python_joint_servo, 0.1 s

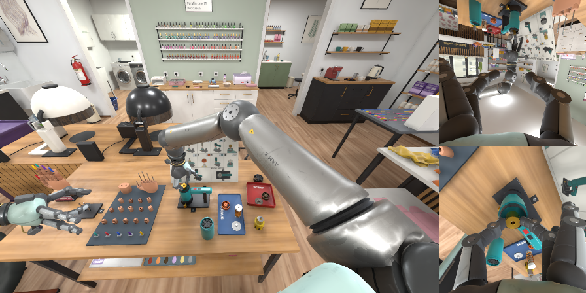R joints 104 0 -134 63 -55 31 -150, 643 -60 140, -1 -1 -100, 61 -80 0, 19, tips 0 -19 145, 23 85 143, 0 18 146, -23 79 145. L joints 81 71 -92 88 -31 55 -38, 584 266 293, 17 -93 -34, 98 17 0, 44, tips 0 31 145, 23 -101 131, 0 -30 147, -23 -101 131. Torso joints 767. Base. Head -24 36. Camera 136 -32 729, 74 -32 -59, -40 -92 0
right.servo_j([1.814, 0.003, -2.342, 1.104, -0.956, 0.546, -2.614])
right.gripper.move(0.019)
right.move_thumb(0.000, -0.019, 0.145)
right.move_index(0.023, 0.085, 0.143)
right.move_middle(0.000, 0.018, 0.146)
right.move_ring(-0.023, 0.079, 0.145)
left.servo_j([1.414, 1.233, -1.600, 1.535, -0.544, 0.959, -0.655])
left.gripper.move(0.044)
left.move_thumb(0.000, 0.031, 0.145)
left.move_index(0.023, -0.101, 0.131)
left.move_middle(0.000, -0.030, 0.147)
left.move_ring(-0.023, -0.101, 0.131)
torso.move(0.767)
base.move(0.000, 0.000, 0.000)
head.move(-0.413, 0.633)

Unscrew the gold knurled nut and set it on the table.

right.servo_j([1.814, 0.004, -2.341, 1.105, -0.958, 0.545, -2.610])
right.gripper.move(0.004)
right.move_thumb(0.000, -0.008, 0.141)
right.move_middle(0.000, 0.002, 0.140)
right.move_ring(-0.023, 0.078, 0.145)
left.move_index(0.023, -0.103, 0.128)
left.move_ring(-0.023, -0.103, 0.129)
head.move(-0.410, 0.633)
